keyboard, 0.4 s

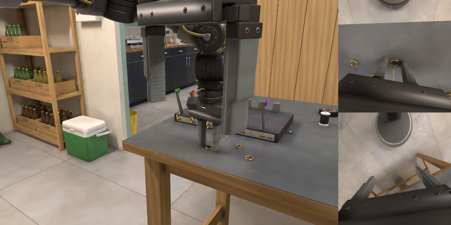R 18 68 246, 0 100 0, -56 0 83, 110. L 103 294 641, 0 100 0, -64 0 76, 36. Base. Camera 1159, 0 30 95, 100 2 0

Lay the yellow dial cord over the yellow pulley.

L> f2 x21
